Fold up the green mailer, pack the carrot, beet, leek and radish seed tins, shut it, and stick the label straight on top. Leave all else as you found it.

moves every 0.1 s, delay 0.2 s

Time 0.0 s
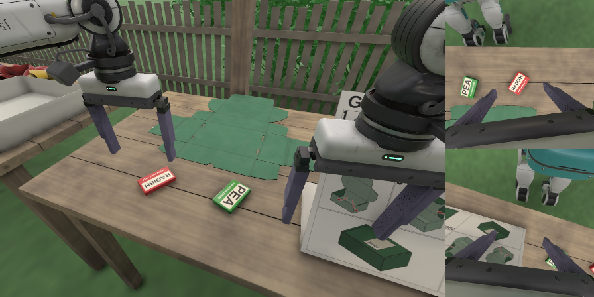C537 R546572290500600500402500518128e615514262 L457571333500600500402500518128e397514290 E511538

hold
R500498500 L500498500
R500492500e500492500 L500492500e500492500
R500484500e500483500 L500484500e500483500
R500477500e500478500 L500477500e500478500
R500473500e499477500 L500474500e501477500
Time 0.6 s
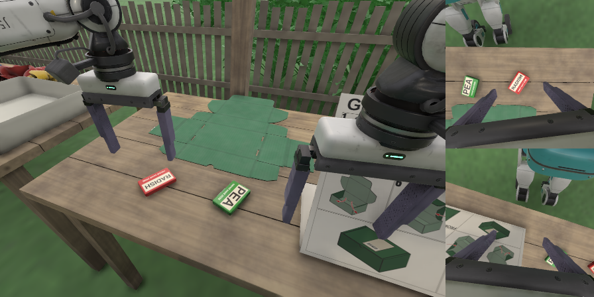C537 R546571290500600500402500518128e615514261 L457570333500600500402500518128e397514290 E511538

R500476500e499478500 L500476500e500479500
R500480500e500479500 L500479500e500480500
R500481500e500480500 L500481500e500480500
R500480500e500480500 L500480500e500480500
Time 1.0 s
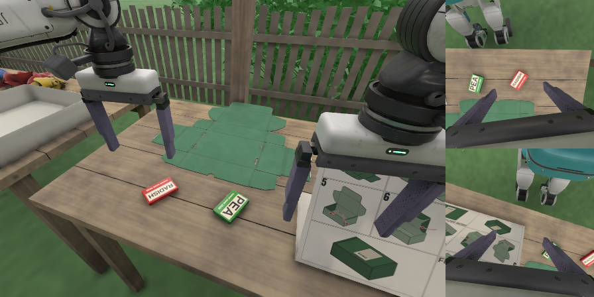C537 R546570290500600500402500518128e614514261 L457569333500600500402500518128e397514290 E511538

R500480500e500480500 L500481500e500480500
R500483500e501481500 L500483500e499481500
R500490500e501486500 L500489500e499485500
hold
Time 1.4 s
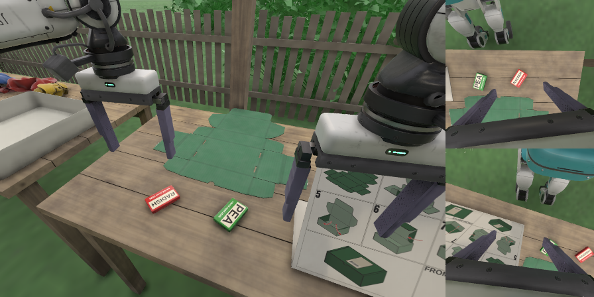C537 R546570290500600500402500518128e615514261 L457570333500600500402500518128e397514290 E511538

hold
hold
hold
R500499500
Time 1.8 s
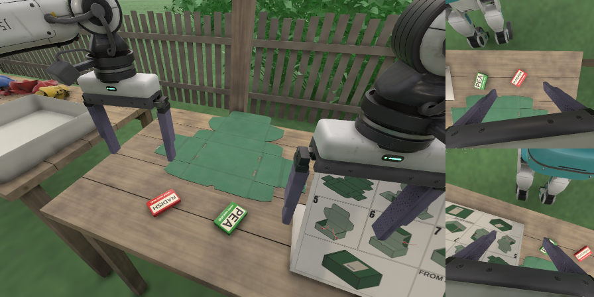C537 R546572290500600500402500518128e615514261 L457571333500600500402500518128e397514290 E511538

R508501498 L501504500500497500500
R527505493 L501515501500490500500
R543508488 L502524501500484500495
R549509486 L503526502500481500500
R548510486e529515458 L502526501500481500493
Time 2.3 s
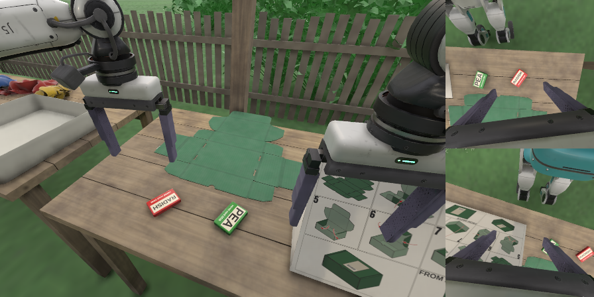C537 R554573288500600500402500518128e623518254 L457575333500600500400500508128e396516290 E511538

R548510487e525514456 L501526502500481500500
R548509487 L502526502500481500500
R548509486 L502527501501482500500
R548509487 L502526501501482500495
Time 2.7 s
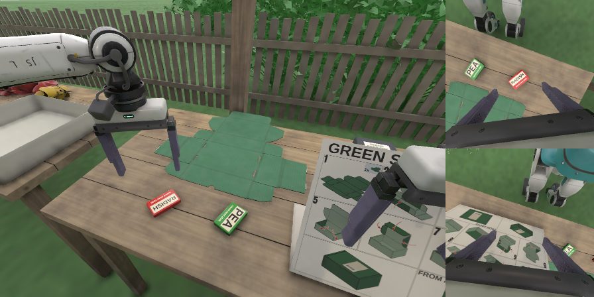C537 R575578282499600500402499518128e634526234 L458587334500600500402500478121e397520292 E511538

R548509487 L502526502500482500500
R549510487 L503526502500482500500
R549510487 L502526502500481500500e504505504
R548509487 L501522501500484500500
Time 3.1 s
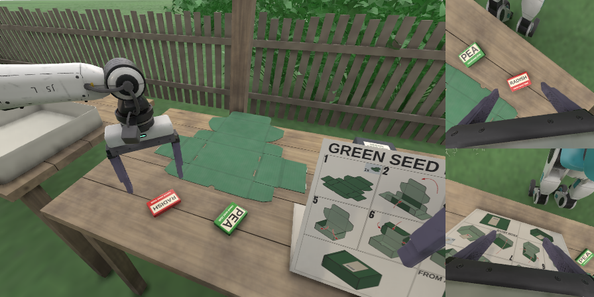C537 R599583276499600500402499518128e639534214 L459600334500600500414500449116e397524293 E511538

R548509487 L501511501
R540508488 L500503500500498500497
R521504493 L500499500500500500497
hold
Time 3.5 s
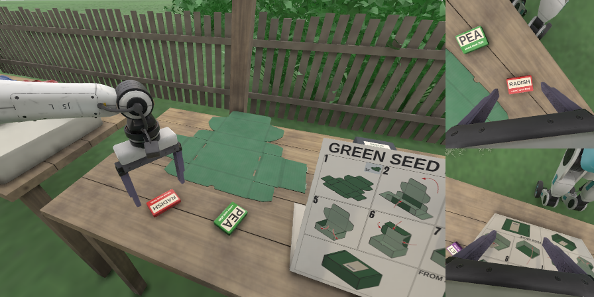C537 R618586271499600500402499518128e638538200 L460606335500600500422499437116e398524294 E511538

R500499501
hold
hold
hold
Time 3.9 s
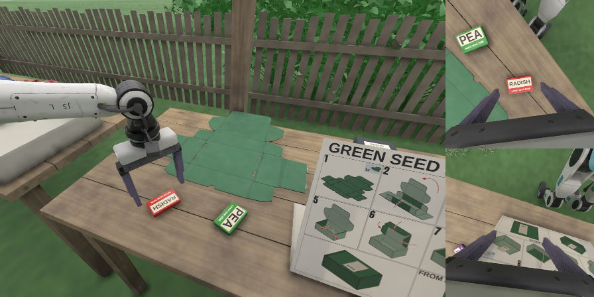C537 R621586270500600500402500518128e638538199 L460606335500600500422499437113e398524294 E511538

L500518500
L499534500500499500500
L499534500
L500523500
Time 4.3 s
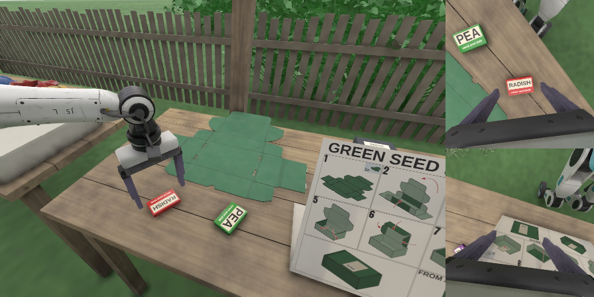C537 R621586270500600500402500518128e638538199 L459613335499600499423499437113e399528295 E511538

L500512500
L500504500
hold
L500500500501500500460
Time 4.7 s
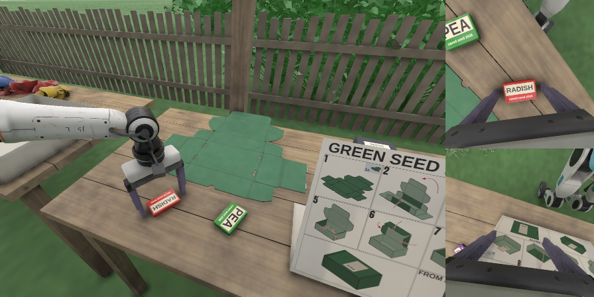C537 R621586270500600500402500518128e638538199 L459620335499600500423499436113e399530296 E511538

L500500500501500500460
L500499500500500500460
hold
L500500500500500500460
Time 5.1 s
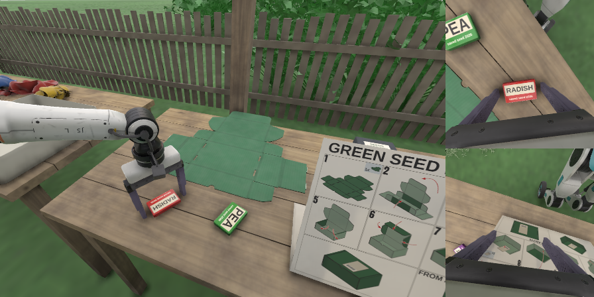C537 R621586270500600500402500518128e638538199 L459620335499600500423500436094e399530296 E511538

L500500500500500500460
L500500499500500500490
L500500500500500500490
L500500500500500500490
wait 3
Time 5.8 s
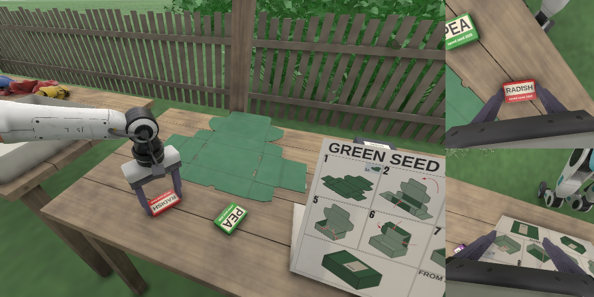C537 R621586270500600500402500518128e638538199 L459620335499600500423500436084e399530296 E511538

hold
L505481496500502500500
L513465491500506500500
L526473482500511500500e510485504
L538492473499516500500e520490511
L543501469499519500500e526494514
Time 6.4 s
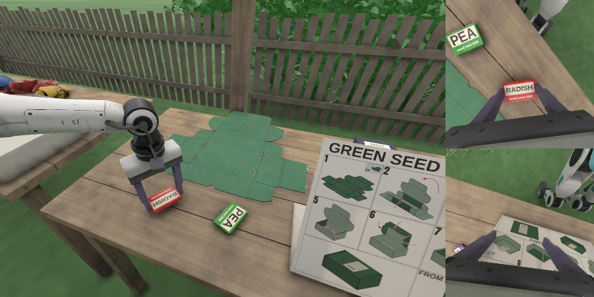C537 R621586270500600500402500518128e638538200 L466610331500600501417500444084e401526297 E511538

L545501469500519500500
R500500500 L544500469500518499500
L543500468499519499500
L544501469499519500500
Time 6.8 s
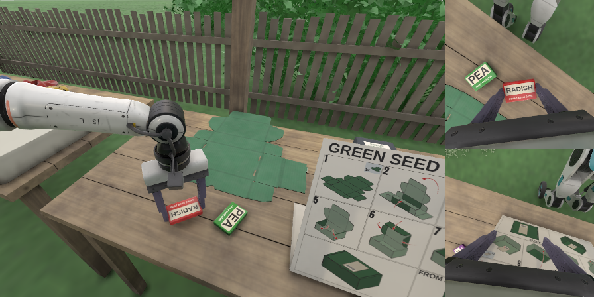C537 R621587270500600500402500518128e638538199 L485610317499600500405500469084e414524303 E511538

L544501469500518500500
L544500469500518499500e542498508
L542501469500519499500e544498505
L539507472500517499500e543503503
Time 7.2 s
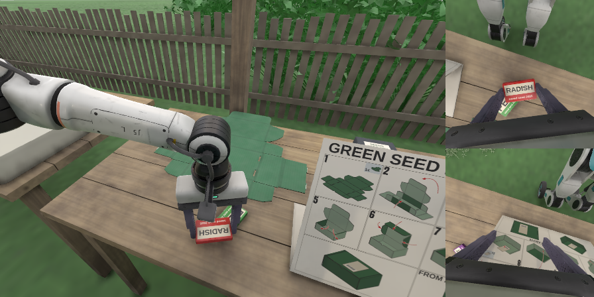C537 R621587270500600500402500518128e638538199 L504611303499600500400499497084e432524308 E511538

L533514477499514499500
L519520487499508499500
L506522496500502500517
L500514500
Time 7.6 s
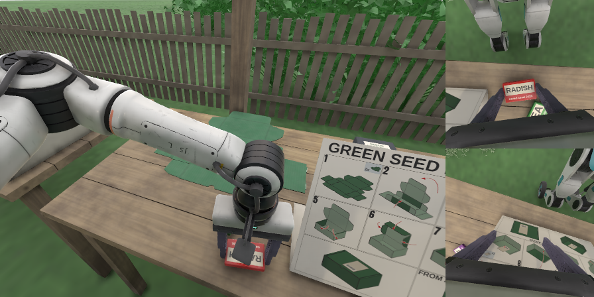C537 R621587270500600500402500518128e638538199 L518615294500600500402500518084e448527309 E511538

hold
hold
hold
L500500500
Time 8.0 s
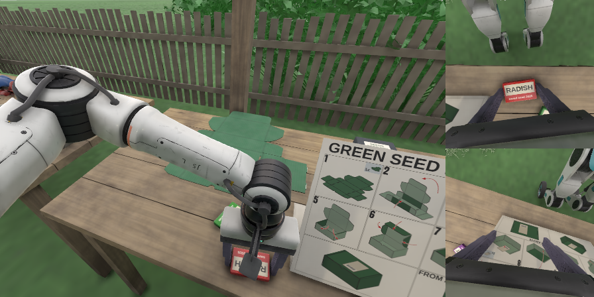C537 R621586270500600500402500518128e638538199 L518620294500600500402500518101e449529309 E511538

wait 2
L500480500
L500463500
L500472500
hold
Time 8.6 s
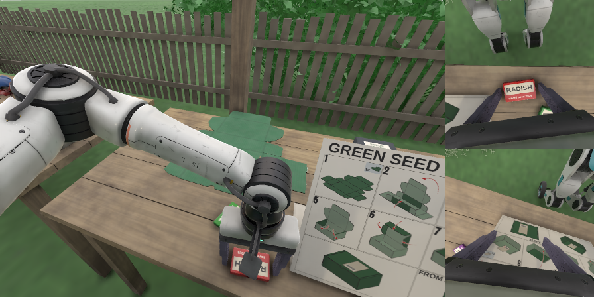C537 R621587270500600500402500518128e638538199 L518611294500600500402500518101e448525309 E511538

L500500500
L500500500
hold
B496500506
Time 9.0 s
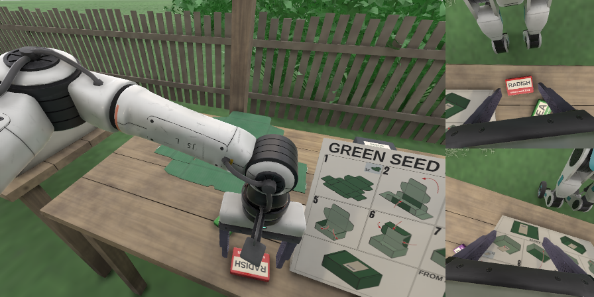C537 R621587270500600500402500518128e638538199 L518609294500600500402500518101e447523309 E511538

B488500517
B480499529
R499499499 B472499539
L499500499 B465499549
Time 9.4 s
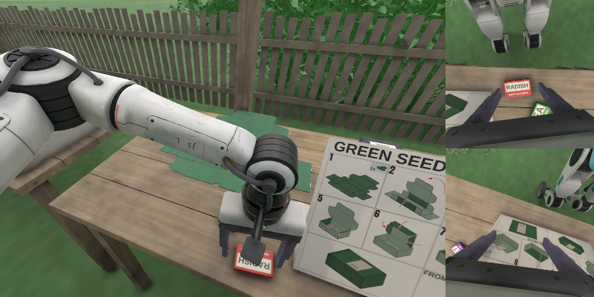C537 R621586270500600500402500518128e638538199 L518609294500600500402500518101e449523311 E511538

R499500500 B459498558
B454497565
R500500500 B450497571
L500500500 B447497574
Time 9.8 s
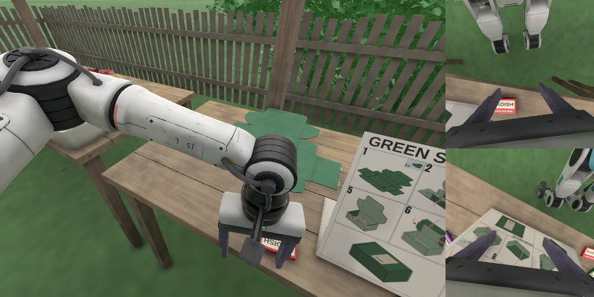C537 R620587270500600500402500518128e639538199 L518609293500600500402500518101e450523313 E511538

B446496576
R500500500 B447496576
B448496575
B450496571
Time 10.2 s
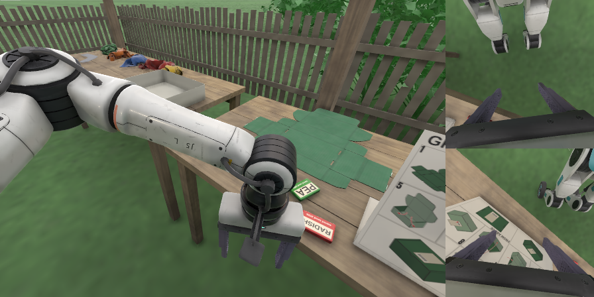C537 R620587270500600500402500518128e639538199 L518609294500600500402500518101e450524313 E511538

B454497565
B460498558
L501500501500500500500 B466498550
R501500500 B472499540
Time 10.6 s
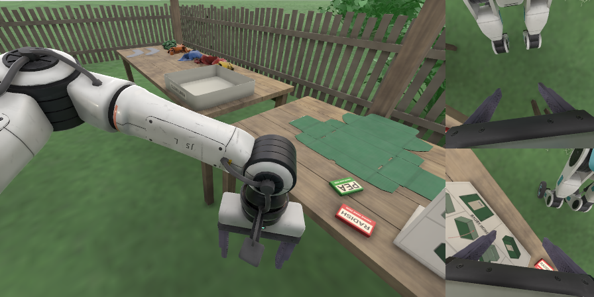C537 R621587270500600500402500518128e639538199 L518609294500600500402500518101e449524312 E511538

B479500529
B488500517
B496500508
R501501500 B504500507
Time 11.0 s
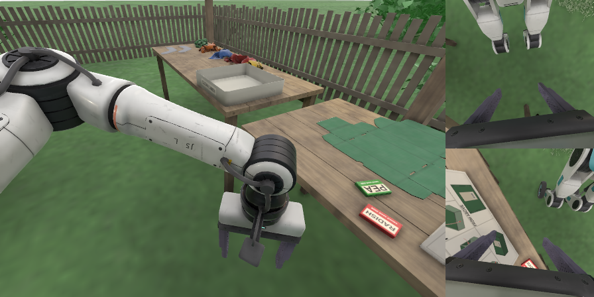C537 R621586270500600500402500518128e639538200 L518609294500600500402500518101e447524309 E511538

L501500500 B512500514
B520500526
R500501502 L500501501 B527501537
L499501501 B533502546
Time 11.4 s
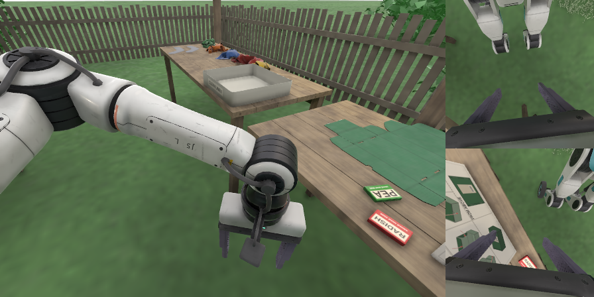C537 R621587270500600500402500518128e638538200 L518609294500600500402500518101e447523309 E511538

R499500502 B539502553
B545502561
B549503567
B552504572
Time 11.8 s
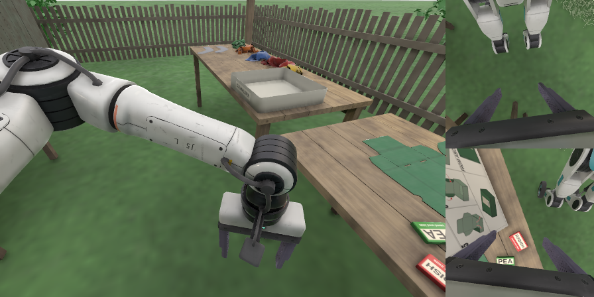C537 R620587270500600500402500518128e637538194 L518609294500600500402500518101e449523307 E511538

L499500500 B555504575
B557504578
B557504579
B557504578
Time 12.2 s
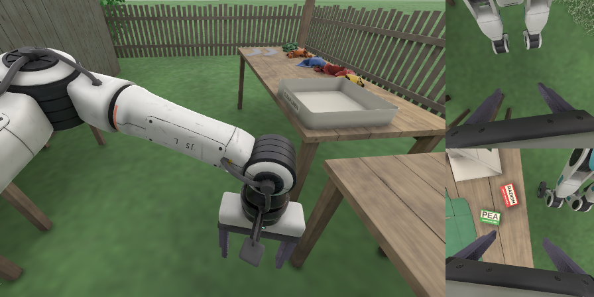C537 R620587270500600500402500518128e637538192 L518609293500600500402500518101e449523307 E511538

B555504575
B553504572
B549503567
B544502561
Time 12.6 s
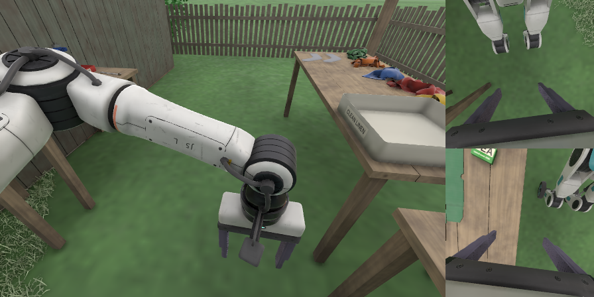C537 R621587270500600500402500518128e638538200 L518609293500600500402500518101e446523308 E511538

B539502554
B534502546
B527501536
R500500499 B519500526
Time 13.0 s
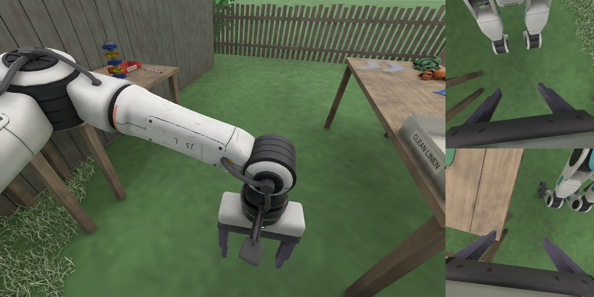C537 R621587270500600500402500518128e638538200 L518609293500600500402500518101e447523308 E511538

B512500517
R501499497 L501499499
B502500498
R500500499 B502500491
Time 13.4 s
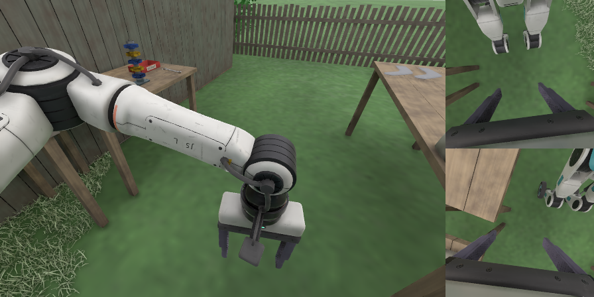C537 R621587270500600500402500518128e638538199 L518609293500600500402500518101e447523308 E511538

B505500485
B508500479
R500500500 L500500500500501500500 B510500474
B512499468
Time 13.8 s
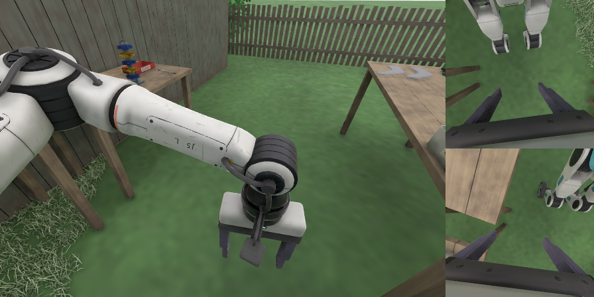C537 R621587270500600500402500518128e638538199 L518609294500600500402500518101e447523309 E511538

L501500500 B514499463
R501500500 B516500458
B517500452
R500500499 B519499447
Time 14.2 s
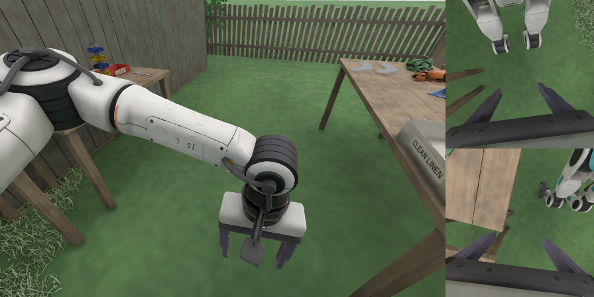C537 R621587270500600500402500518128e638538199 L518609294500600500402500519101e447523309 E511538

B520498443
B522499439
B524499435
B525498431
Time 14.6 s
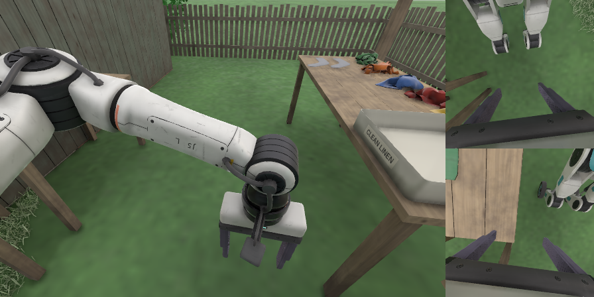C537 R621587270500600500402500518128e638538199 L518609293500600500402500519101e447524309 E511538

B526498427
B527498425
B528498423
R500500500 B529498420
